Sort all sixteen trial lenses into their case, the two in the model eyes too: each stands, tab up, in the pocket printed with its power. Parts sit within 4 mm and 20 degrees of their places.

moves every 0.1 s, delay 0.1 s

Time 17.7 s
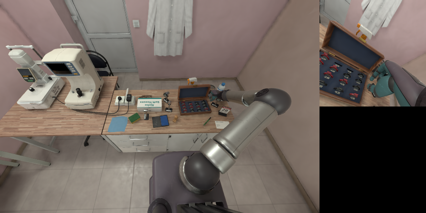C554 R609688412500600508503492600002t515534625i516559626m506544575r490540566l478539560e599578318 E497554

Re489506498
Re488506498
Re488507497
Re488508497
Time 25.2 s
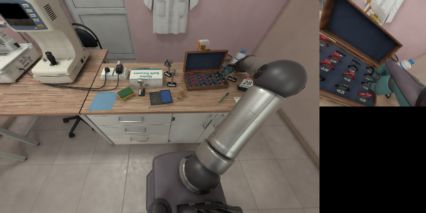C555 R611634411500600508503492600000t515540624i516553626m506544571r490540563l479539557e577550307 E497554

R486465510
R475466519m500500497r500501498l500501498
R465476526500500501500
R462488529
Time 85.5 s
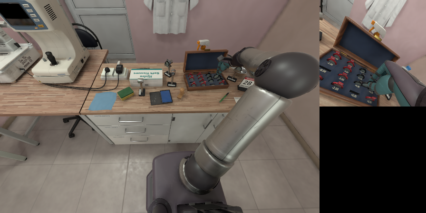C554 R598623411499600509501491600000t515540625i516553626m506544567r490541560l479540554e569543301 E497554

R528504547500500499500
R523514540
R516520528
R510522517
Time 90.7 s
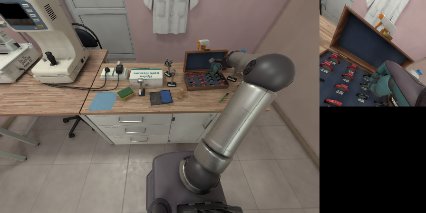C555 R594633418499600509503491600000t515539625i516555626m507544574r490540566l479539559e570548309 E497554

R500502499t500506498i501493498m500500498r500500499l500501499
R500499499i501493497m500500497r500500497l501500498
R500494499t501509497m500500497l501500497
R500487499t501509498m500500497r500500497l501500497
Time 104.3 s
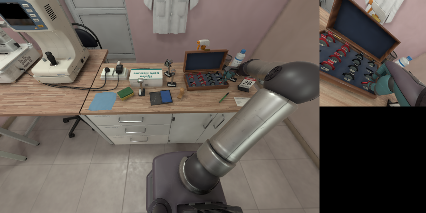C555 R612634403500600509503491600000t515539624i517552626m507544571r490540563l479539557e579547300 E497554

R475461501
R458464502m500500497r500501498l500501498
R443472503
R435481504
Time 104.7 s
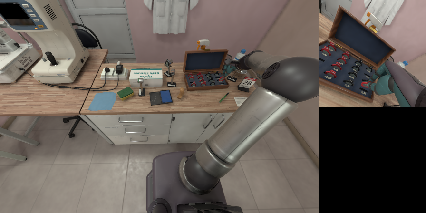C555 R608625403500600509503491600000t515539625i517552626m506544568r490540561l479540555e572542298 E497554

R431490504
R431497503
R434503503
R438507503500500501500
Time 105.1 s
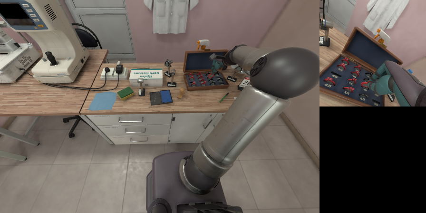C555 R583621407500600509501491600000t515539625i517552626m506544566r491541560l479540554e561538297 E497554

R446511503
R454515502
R467518501
R478519500
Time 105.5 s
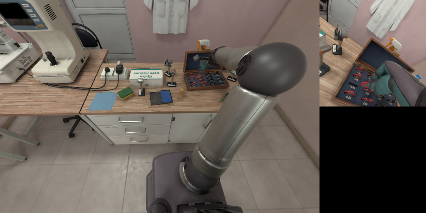C555 R567623408499600509502491600000t515539625i517552626m506544566r491541560l479540554e553537297 E497554

R489517500
R496512500
R499507499
hold
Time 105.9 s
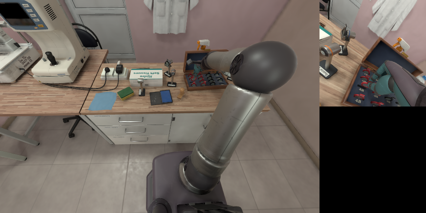C555 R559630408499600509502491600000t515539625i517552626m506544566r491541560l479540554e551537300 E497554

R500501499
hold
hold
hold
R501500499500501502500
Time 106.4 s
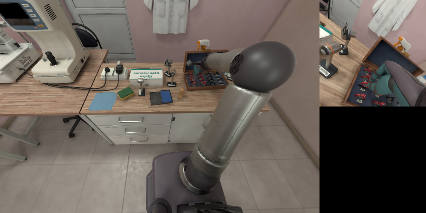C555 R559631408499600509502491600000t515539625i517552626m506544566r491541560l479540554e552538300 E497554

R502502499499502504500
R502504499
R502507500
R500510500500501501500
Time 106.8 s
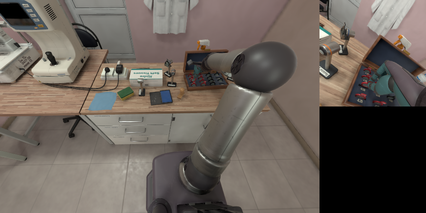C555 R559632408496600508503492600000t515539625i517552626m506544566r491541560l479540554e553538300 E497554

R500513499t502509497i501495498r499501499
R500513499
R500512499
hold
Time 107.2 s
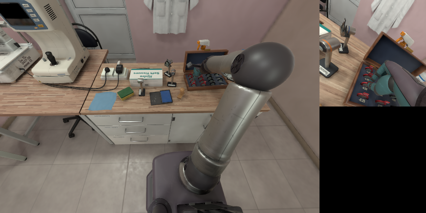C555 R559635408495600508504492600000t515539625i517551625m506544566r490541559l479540554e554539302 E497554

hold
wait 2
Rt501505499i500498500
Rt500499500i500501500
Rt500498500i500502501
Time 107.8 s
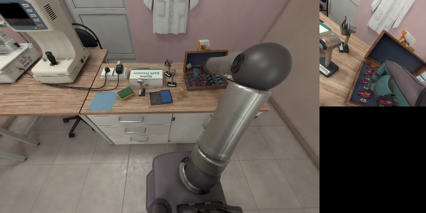C555 R559637408495600508504492600000t515538625i517551626m506544566r490541559l479540554e554540303 E497554

Rt500495500i500503501
Rt500492500i499509501m500500502r500500502l500500501
Rt500495500i499507500m500500505r500498503l500500503
Rt500501500i499503499m500500506r500498503
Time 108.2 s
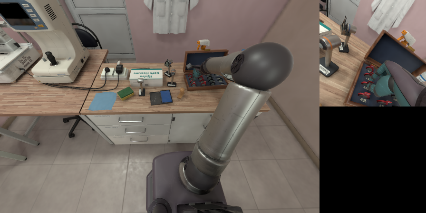C555 R559637408495600508504492600001t515534625i517556627m506544566r490541559l479540554e554540303 E497554

Ri499503499m500500505r500498503l500500503
Ri499504499m500500503r500500502
Rm500500502r500500502
Ri500502499r500500502l500499501
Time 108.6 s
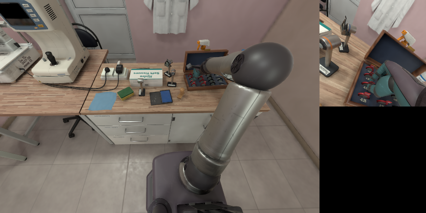C555 R559637408495600508504492600001t515534625i516557627m506543573r490539563l478540558e554540303 E497554

Rr500500502
hold
Rr500501501l501500501
R500497499l501500501
R500492499
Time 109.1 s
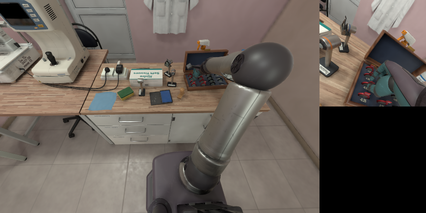C555 R559637408495600508504492600001t515535625i516559626m506544574r490540566l478539559e554540303 E497554

R499482500
R497470501500502500500
R489459505500506499500
R479452510500512499500
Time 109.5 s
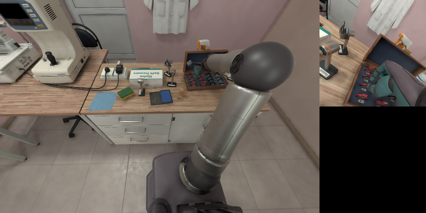C555 R559631408495600508505492600001t515535625i516559626m506544574r490540566l479539560e553538301 E497554

R468452516500517499500
R462457520500521499500
R459464522500523499500
R458471522500525499500
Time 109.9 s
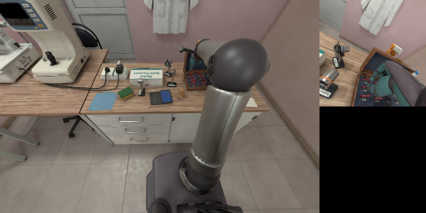C555 R549617413498600508523493597001t515535625i516559626m506544574r490540566l479539560e539536299 E497554

R457476522500525499500
R457480522500525499500
R457484523500525499500
R458487523500524498500
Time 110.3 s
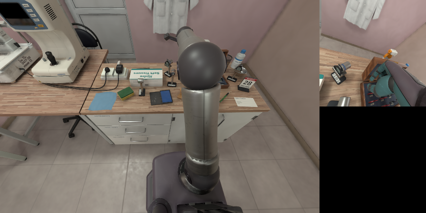C555 R537610420500600508545493589001t515535625i516559626m506544574r490540566l479539560e523540304 E497554

R458491522500524498500
R460493521500523499500
R464497519500521499500
R469500517500518499500
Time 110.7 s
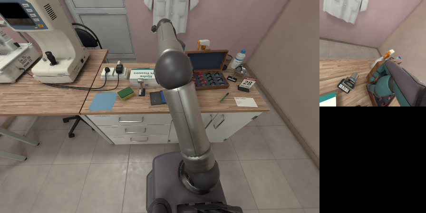C555 R524606427504600507567492573001t515535625i516559626m506544574r490540566l479539560e510549313 E497554

R475506513500514499500
R482512509500510500500
R490514505500506500500
R496513502
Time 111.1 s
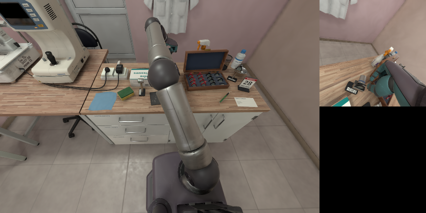C555 R514608432507600506580491559001t515535625i516559626m506544574r490540566l479539560e504560322 E497554

R499509500
hold
hold
hold
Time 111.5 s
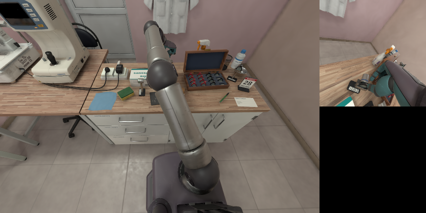C555 R513612432507600506581491558001t515535625i516559626m506544574r490540566l479539560e503563323 E497554

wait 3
R502499499
hold
hold
R501507499501499501500
R501514499501498501500
R501516499
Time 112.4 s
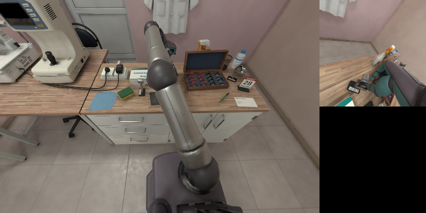C555 R514612433507600506581491558001t515535625i516559626m506544574r490540566l479539560e503563323 E497554

R501511500
R501506500
R501502499
hold
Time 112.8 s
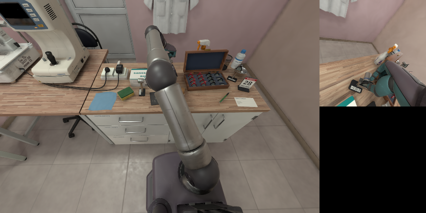C555 R513616433506600507580491560001t515535625i516559626m506544574r490540566l479539560e502562322 E497554

hold
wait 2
Rt500507500i501494500
hold
Rt500507499i501493499
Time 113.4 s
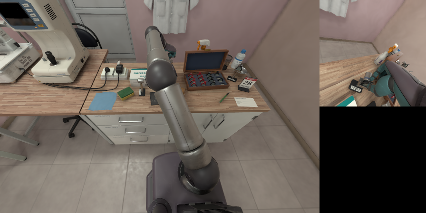C555 R514617433506600507580491560001t515535625i516559626m506544574r490540566l479539560e502562322 E497554

Rt500505498i500494498
Rt500507497i501492497m500500497r500500497l500500498
hold
Rm500500497r500500497l500500497
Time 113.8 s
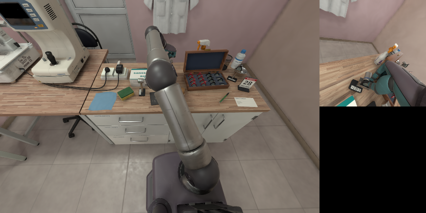C555 R514617433506600507580491560000t515540625i516553626m506544573r490540565l479539559e502562322 E497554

Rt501507498m500500497r500500497
R501498499m500500497r500500497l501500498
R501497499m500500497l501501498
R501495499
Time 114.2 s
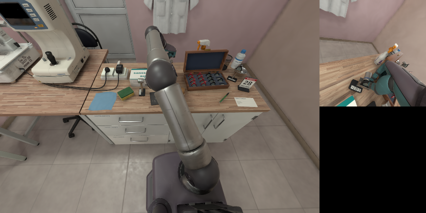C555 R514617433506600507580491560000t515540624i517553626m506544569r490540561l479539556e502562322 E497554

R501492499m500500498r500501499l500501498
R501489499
R501485499
R504478498500499500500r500501499
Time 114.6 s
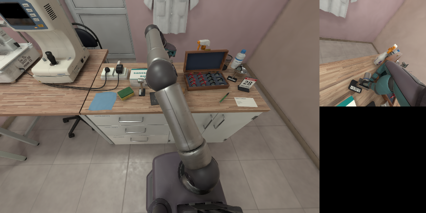C555 R514615433506600506580491560000t515540624i517553626m506544567r490541560l479541554e503562322 E497554

R509468497500497500500
R523464493500494500500
R541467487500489500500
R559477481500485500500
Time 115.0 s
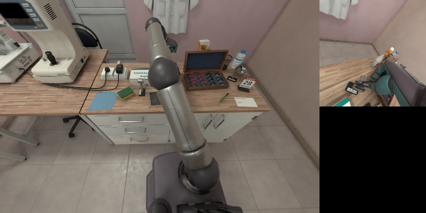C555 R515608432506600507579491561000t515540624i517553626m506544566r490541559l479541553e505559321 E497554

R569486478500482500500
R572493477500481500500
R573498477500480500500
R573501477500480500500
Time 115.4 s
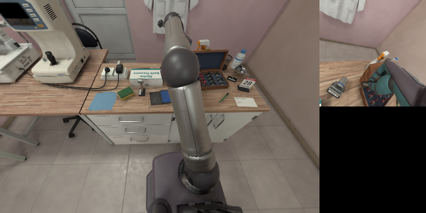C555 R533601427505600507568492573000t515540624i517553626m506544566r490541559l479541553e516546311 E497554

R573504477500481500500
R572507477501481500500
R572509477501481499500
R572512477501481499500
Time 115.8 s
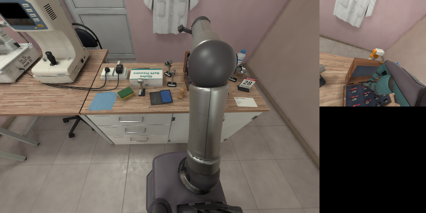C555 R556601421503600508550492586000t515540624i517553626m506544566r490541559l479541553e530539304 E497554

R572514477500481499500
R571518478500481500500
R570521478500481500500
R567526479500482500500
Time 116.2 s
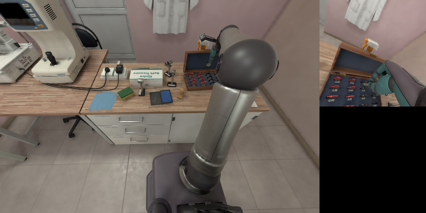C555 R582606413502600508529492595000t515540624i517553626m506544566r490541559l479541553e546537301 E497554

R564531480500483499500
R555535483500485499500
R545537486501488499500
R531537490501491500500
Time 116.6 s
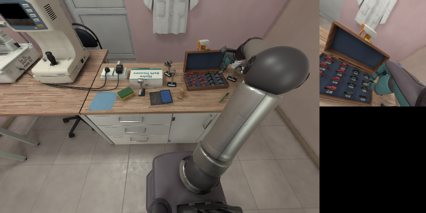C555 R604614406501600508511492599000t515540624i517553626m506544566r490541559l479541553e563539300 E497554

R519534493
R509528496
R503520497
R501512498
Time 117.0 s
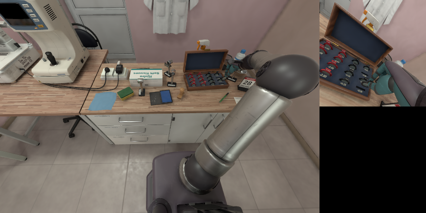C555 R612625403500600509503491600000t515540624i517553626m506544566r490541559l479541553e572543301 E497554

R500506499
hold
hold
hold
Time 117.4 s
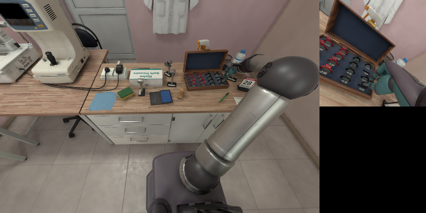C555 R612628403500600509503491600000t515540624i517553626m506544566r490541559l479541553e574544301 E497554

hold
hold
R499499499
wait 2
R499500498501500499500
R499502497502500499500
R499504497
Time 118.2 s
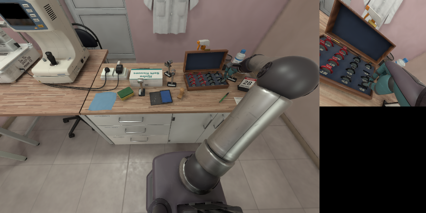C555 R612629403500600509503491600000t515540624i517553626m506544566r490541559l479541553e573544301 E497554

R499507498
R499510499501500500500
R499513499
R500514499
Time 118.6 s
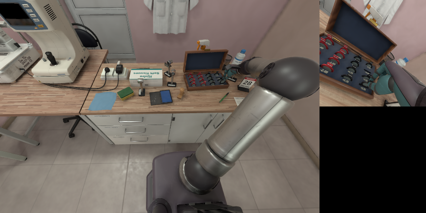C555 R612631403501599511503489599000t515540624i517553626m506544566r490541559l479541553e574544301 E497554

R500512499
hold
hold
hold
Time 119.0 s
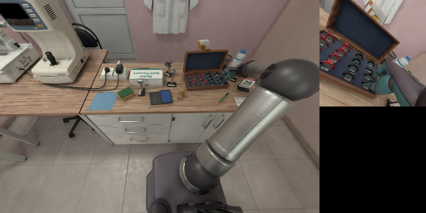C555 R612635403501599511503489599000t515540624i517553626m506544566r490541559l479541553e576546301 E497554

hold
Rt501503499i500497499
Rt500501500i500499500
Rt500498500i500502500
Rt500496500i500504500
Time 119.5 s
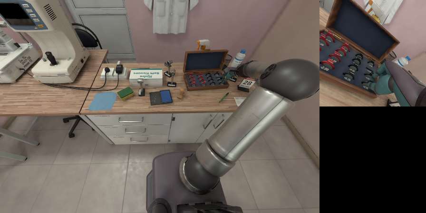C555 R612635403501599511503489599000t515540625i516554626m506544566r490541559l479541553e576546301 E497554

Rt500495500i500505500
hold
Rt500498500m500499503r500500502l500500502
Rm500498504
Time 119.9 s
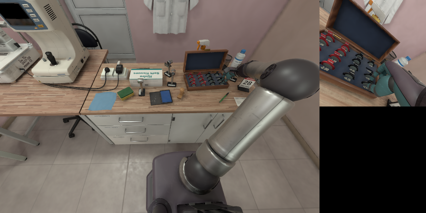C555 R612635403501599511503489599001t515535625i516558626m506544566r490541559l479541553e576546301 E497554

R499497499m500498504
R499491499m500500502r500500502l500500502
R501480500500501500500m500500502
R503466501500503500500r500500502
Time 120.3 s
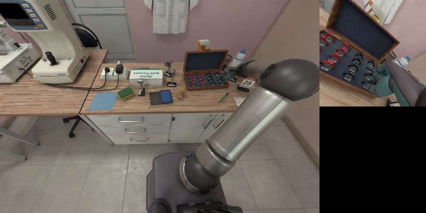C555 R612635403501599511503489599001t515535625i516559626m507542571r490541561l478541556e576545301 E497554

R509454505500508500500m500500502r499500502l500500502
R516448509500515500500m500501502
R524450513499520500500r500500502
R528457516499524500500l500499501
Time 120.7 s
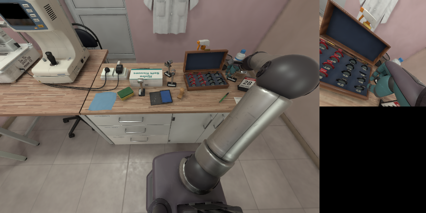C555 R614622404501599511510489599001t515535625i516559626m507542573r490541564l478541558e571542301 E497554

R530466517499525501500m500501501r500499501
R530474517500526501500r500499501
R530479517500526501500l501499501
R529484516500525500500
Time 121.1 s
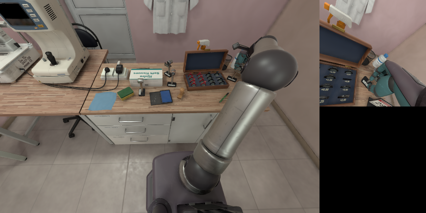C555 R624610410503600509537491593001t515535625i516559626m507543574r490540566l478540559e565544308 E497554

R526488515500523500500
R523492513500520500500
R519497511500517500500
R514504508500513500500
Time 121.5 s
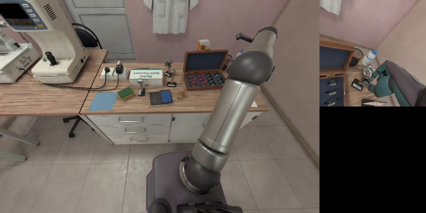C555 R633606415504600508560491580002t515535625i516559626m507543574r490540566l479539560e562550317 E497554

R509509505500508500500
R505511502
R502508500
hold
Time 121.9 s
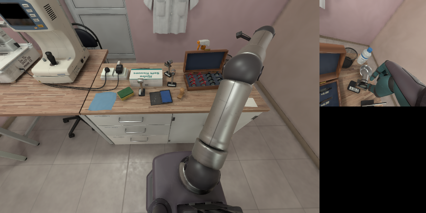C555 R636608417505600507568492573002t515535625i516559626m507543574r490540566l479539560e563555322 E497554

hold
hold
hold
R499507499500498501500
R499514500501496501500
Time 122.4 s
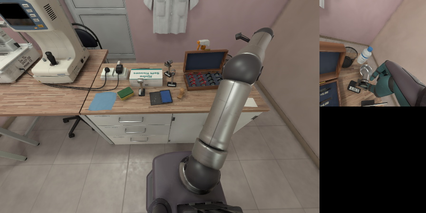C555 R637609417505600507569491572002t515535625i516559626m507543574r490540566l479539560e563555322 E497554

R500516500501495501500
R500512500
hold
R499502499
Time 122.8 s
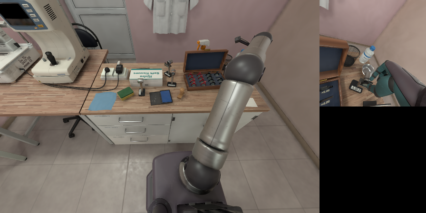C555 R637614417504600508566492575002t515535625i516559626m507543574r490540566l479539560e564555321 E497554

hold
hold
hold
Rt500506500i500493500
hold
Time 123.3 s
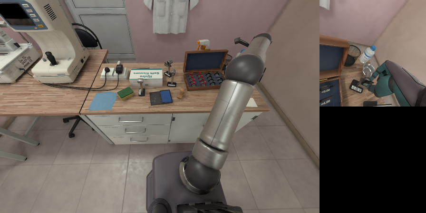C555 R637615417504600508565491575002t515535625i516559626m507543574r490540566l479539560e564555321 E497554

Rt500506500i501492499
Rt500502499
Rt500506498i501491498m500500498r500500499l500500498
Rt501507497m500500497r500500497
